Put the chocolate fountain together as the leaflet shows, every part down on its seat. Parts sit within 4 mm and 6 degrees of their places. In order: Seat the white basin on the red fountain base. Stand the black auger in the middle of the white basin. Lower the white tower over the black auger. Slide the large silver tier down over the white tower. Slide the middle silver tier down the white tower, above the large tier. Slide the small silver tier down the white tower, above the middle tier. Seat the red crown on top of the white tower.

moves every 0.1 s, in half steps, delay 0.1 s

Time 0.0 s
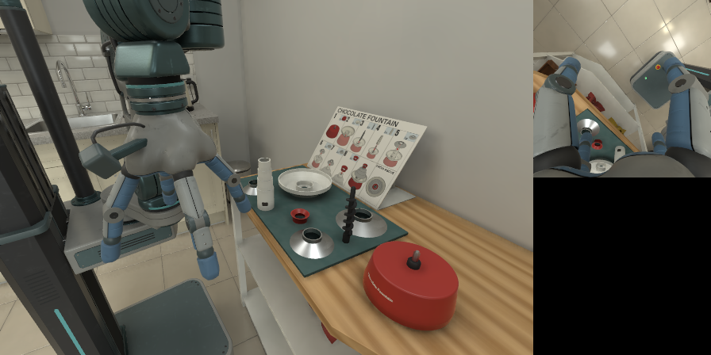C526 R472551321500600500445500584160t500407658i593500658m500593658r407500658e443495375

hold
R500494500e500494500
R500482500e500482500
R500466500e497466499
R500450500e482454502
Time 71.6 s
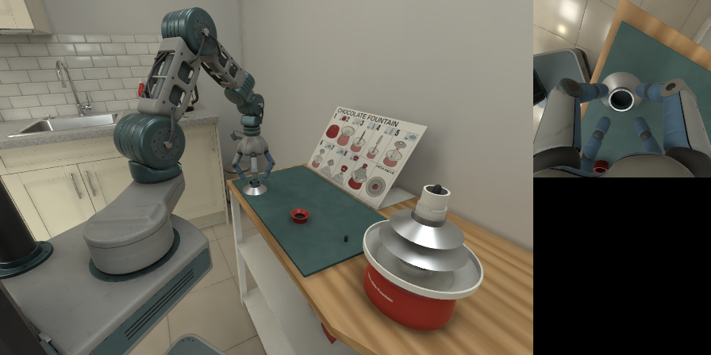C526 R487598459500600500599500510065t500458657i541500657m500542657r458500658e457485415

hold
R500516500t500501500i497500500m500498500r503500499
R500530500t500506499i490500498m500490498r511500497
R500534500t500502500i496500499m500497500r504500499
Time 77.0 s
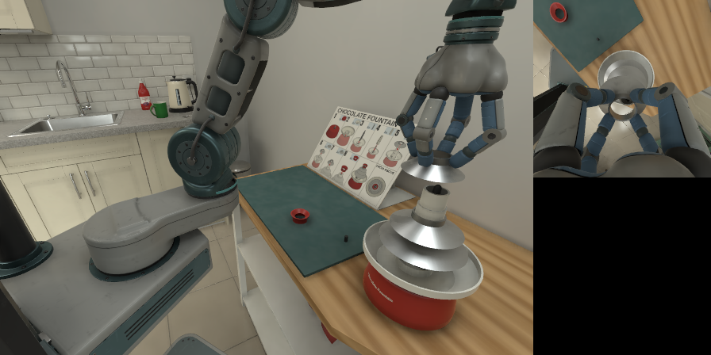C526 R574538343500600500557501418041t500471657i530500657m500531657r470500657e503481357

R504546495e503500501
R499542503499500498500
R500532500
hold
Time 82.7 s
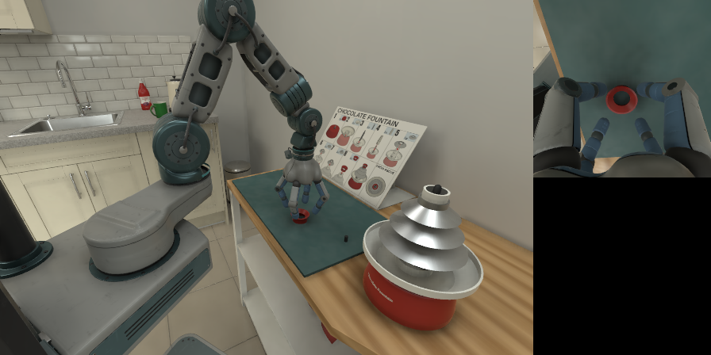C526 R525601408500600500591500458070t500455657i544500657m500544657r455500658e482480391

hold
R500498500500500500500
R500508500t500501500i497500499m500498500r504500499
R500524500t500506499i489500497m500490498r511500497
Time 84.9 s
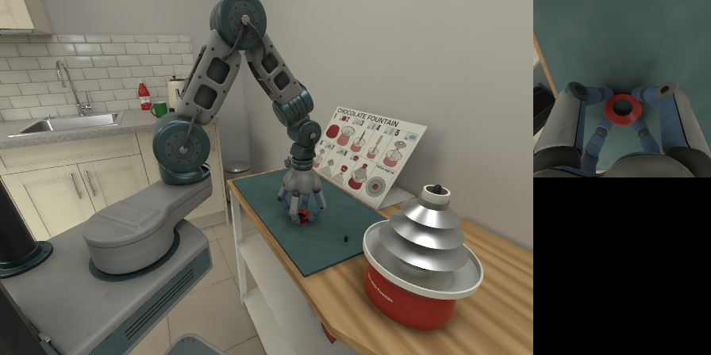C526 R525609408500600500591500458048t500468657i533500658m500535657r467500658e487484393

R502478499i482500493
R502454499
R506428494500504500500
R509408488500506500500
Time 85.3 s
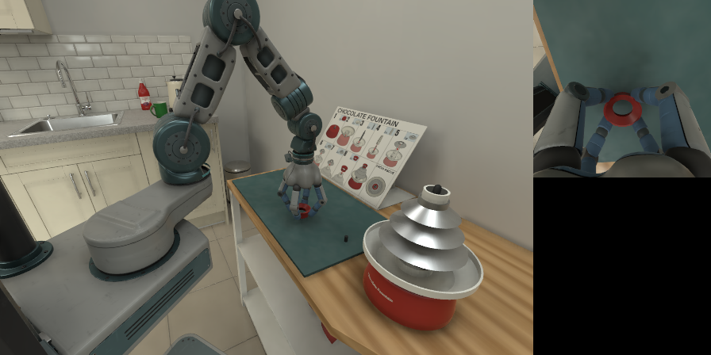C526 R525600408500600500590500457045t500469656i532500657m500533657r468500657e481480390

R515398479500512500500
R522396470500516500500
R530400461498518501500
R538406451498518501500
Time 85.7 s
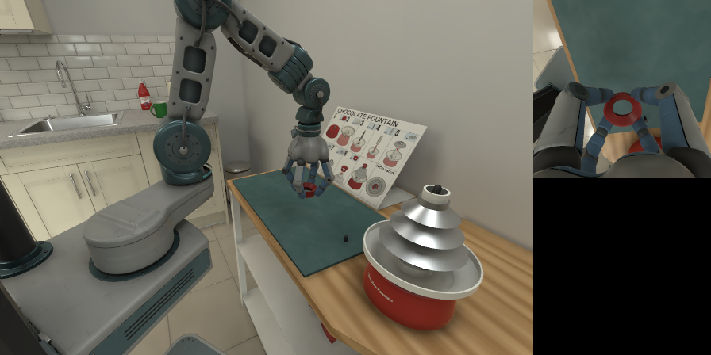C526 R528581403501600500587500450045t500469656i532500657m500533657r468500657e473475385

R544416442499520503500
R548422437501520502500
R554430431500520500500
R557436425498520501500
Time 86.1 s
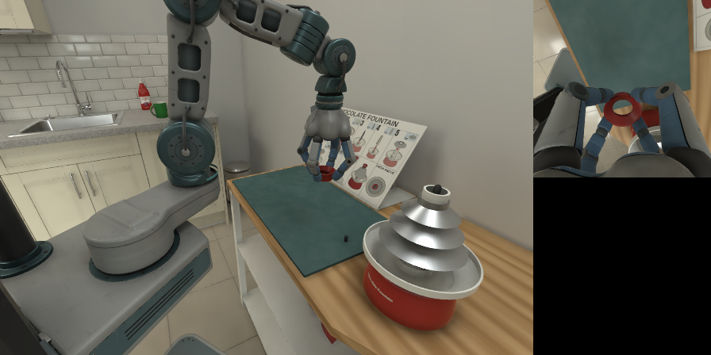C526 R538563391500600501579500439045t500469656i532500657m500533657r468500657e470474379

R559444421498520501500
R561450420500520500500
R561454420500518500500
R562458417500518500500
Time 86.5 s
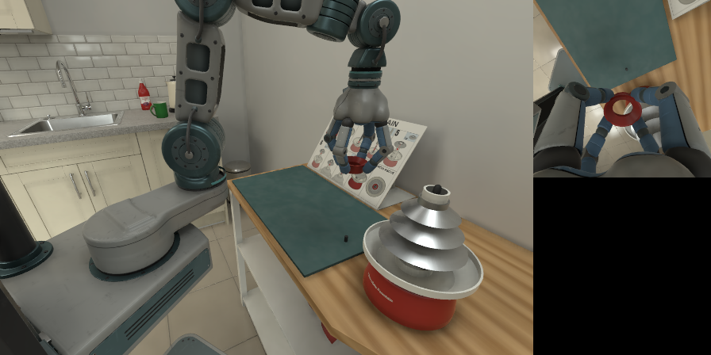C526 R551550373500600500568500427045t500469656i532500657m500533657r468500657e480474372

R562458417500520500500
R562458417500520500500
R563462416500516500500
R563474416500514500500
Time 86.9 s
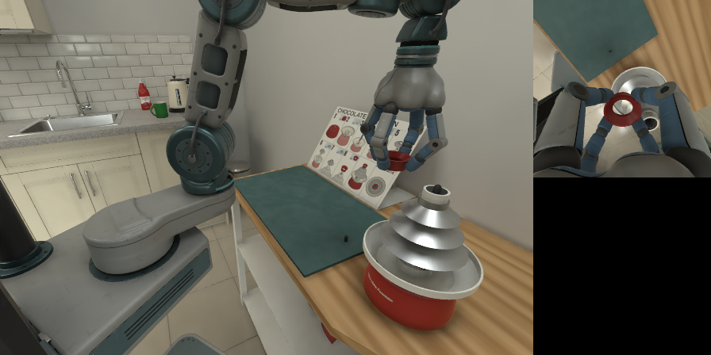C526 R563542358500600500559501419045t500469656i532500657m500533657r468500657e490476366

R556498428499510498500
R544524442499506498500
R525538468
R510538486
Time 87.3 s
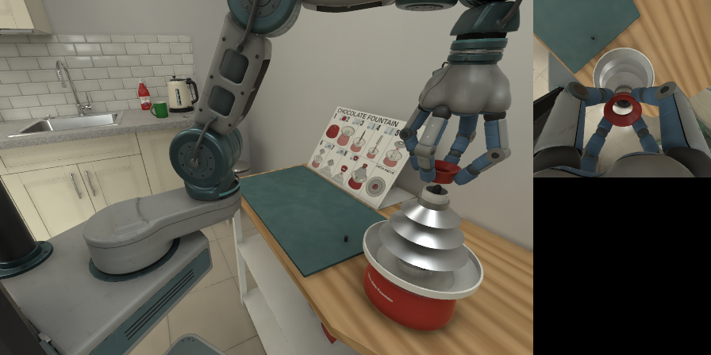C526 R574544344500600500553500415045t500469656i532500657m500533657r468500657e502480357

R500524500
hold
hold
R500500500
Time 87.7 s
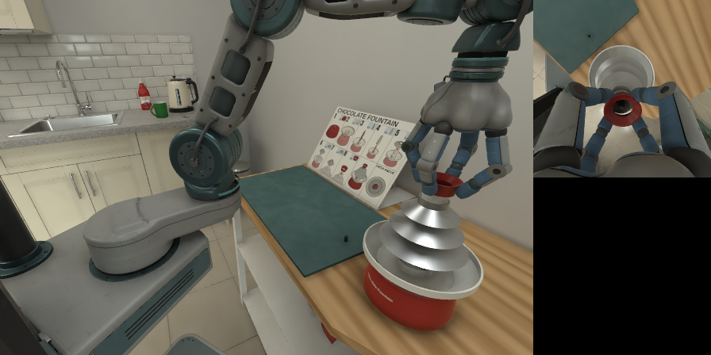C526 R574548343500600500553500415045t500469656i532500657m500533657r468500657e503480357

hold
R498500501
R496500500
R496502500
R498508501
R498512501
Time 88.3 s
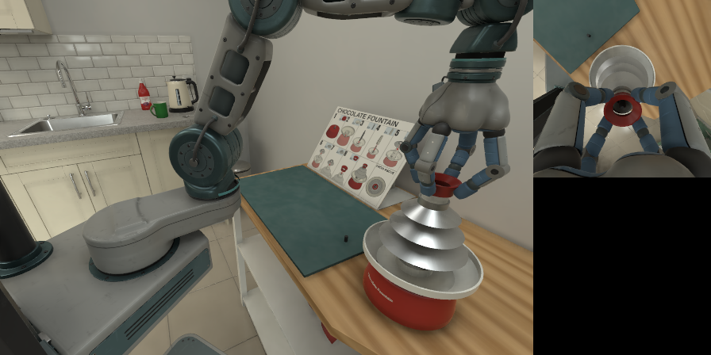C526 R574549343500600500554500416045t500469656i532500657m500533657r468500657e503480357

R500514500
R500510500
hold
Rt500508498i484501494r515501494
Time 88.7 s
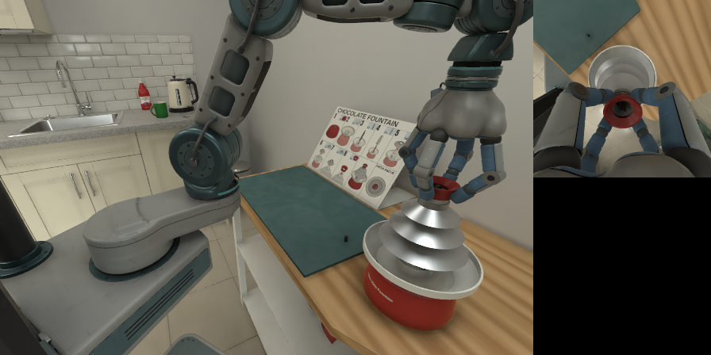C526 R574551343500600500554500416042t500471656i531500657m500532656r470500656e503480357

hold
hold
Rt500504498i492500497m500492497r508500497
Rt500500499i500500499m500501500r501500500
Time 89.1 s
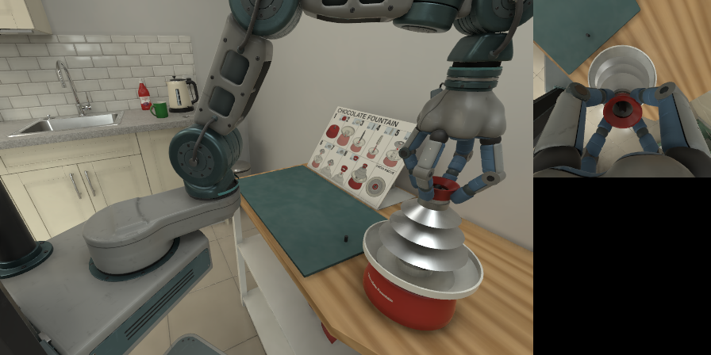C526 R574551343500600500554500416042t500470657i531500657m500532656r470500656e503480357

Rt500498500i502500500m500502500r498500500
Rt500496500i504500500m500504500r496500500
Rt500489500i510500500m500510500r489500500
Rt500487500i513500500m500513500r487500500
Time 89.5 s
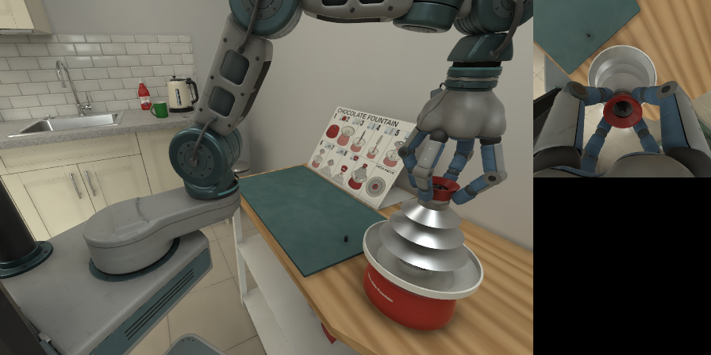C526 R574551343500600500553500416049t500467656i534500657m500535657r466500657e503480357

Rt500490501i510500501m500509501
hold
hold
hold
R500488500r500500501
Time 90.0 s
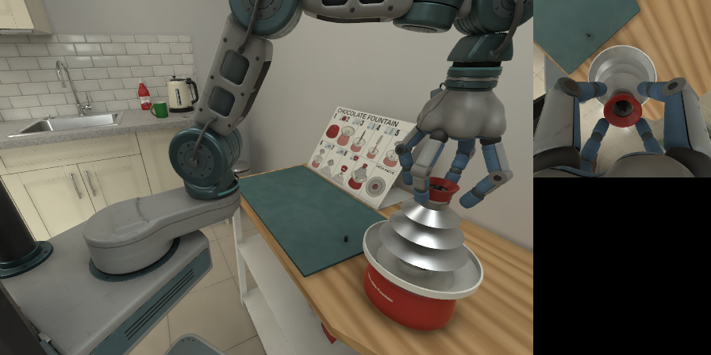C526 R574551343500600500554500416072t500455657i545500658m500546657r455500657e503480357

R500466500
R493442500499500498500
R480422503498500492500
R461424510496500482500
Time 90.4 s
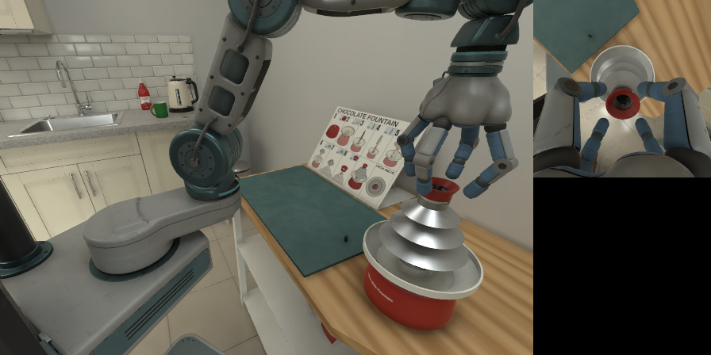C526 R573544343501600500553499415072t500455657i546500658m500546658r454500658e502480357

R436446514494500471500
R419466517492500465500
R414472517493500462500
R417476518493500462500
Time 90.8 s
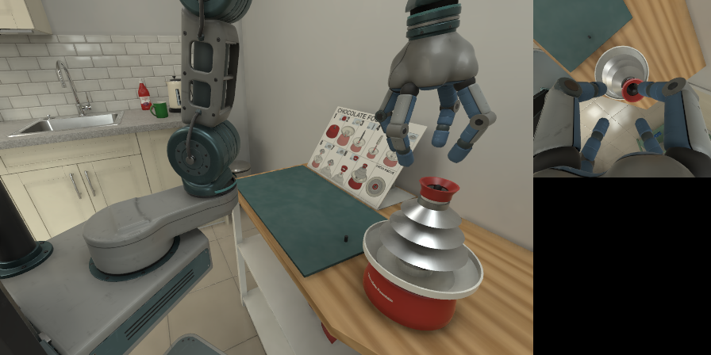C526 R560531346523597495552484416072t500455657i546500658m500546658r455500658e470473367

R421478516492500465500
R433482513494500471500e389522559
R452488511495500480500
R474494507496500490500
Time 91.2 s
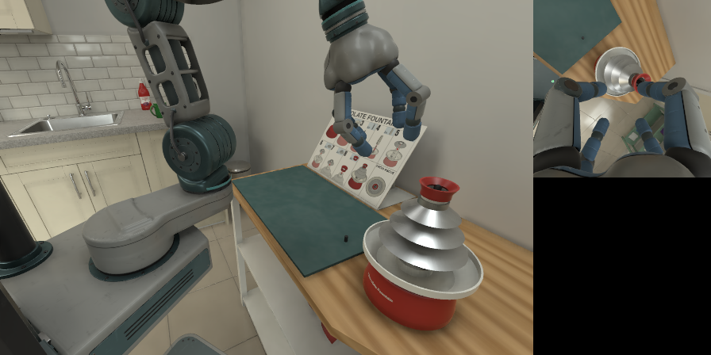C526 R546527349545589492546469417072t500455657i546500658m500546658r455500658e449475376

R489496502
R497498499500500500500
hold
hold
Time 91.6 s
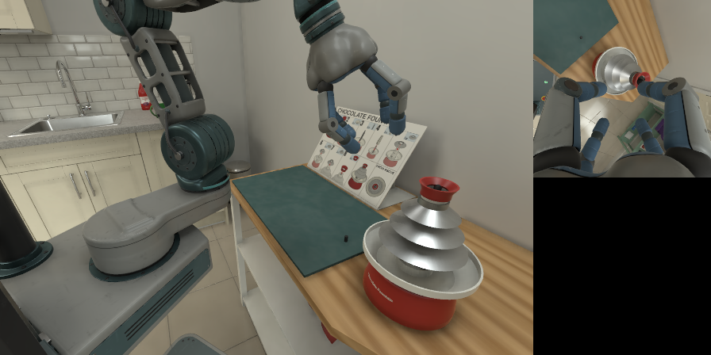C526 R543526349549587490545465418072t500455657i546500658m500546658r455500658e444477380

hold
hold
hold
hold
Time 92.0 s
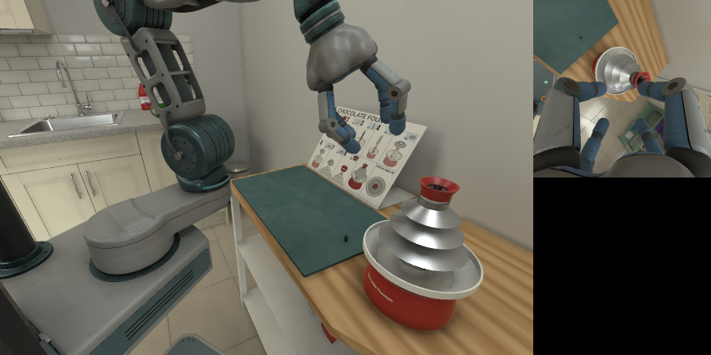C526 R543526349549587490545465417072t500455657i546500658m500546658r455500658e444477380

hold
hold
hold
hold
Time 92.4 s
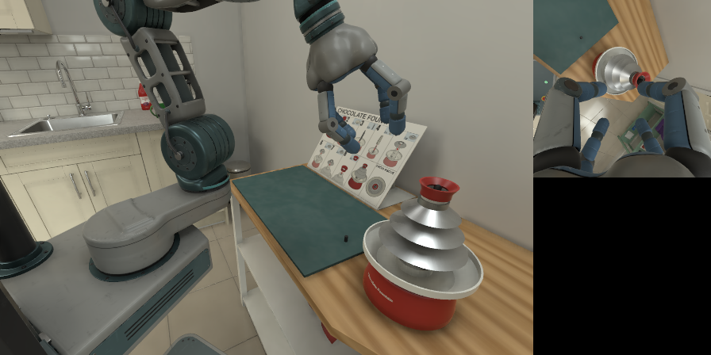C526 R543526349549587490545465417072t500455657i546500658m500546658r455500658e444477380

done
